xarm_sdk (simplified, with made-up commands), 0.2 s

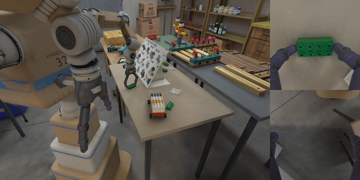R 319 -259 306, 0 0 -100, 0 100 0, 126, tips 0 -74 146, 0 74 147. L 209 412 22, 0 0 -100, 55 83 0, 62, tips 0 40 146, 0 -39 147. Base. Camera 500 -519 604, -23 81 -54, 97 25 -3
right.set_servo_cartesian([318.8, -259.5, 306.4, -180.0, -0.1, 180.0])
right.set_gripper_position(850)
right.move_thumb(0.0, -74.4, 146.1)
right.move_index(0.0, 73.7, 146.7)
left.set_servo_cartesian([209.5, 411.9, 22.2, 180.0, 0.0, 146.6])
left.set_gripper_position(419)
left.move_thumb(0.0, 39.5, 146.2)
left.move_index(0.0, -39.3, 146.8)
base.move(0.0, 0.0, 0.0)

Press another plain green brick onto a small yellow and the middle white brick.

right.set_servo_cartesian([319.0, -259.4, 306.4, -180.0, -0.1, 180.0])
left.set_servo_cartesian([209.9, 411.5, 23.2, 180.0, 0.1, 146.5])
left.set_gripper_position(310)
left.move_thumb(0.0, 34.7, 145.7)
left.move_index(0.0, -32.9, 146.3)
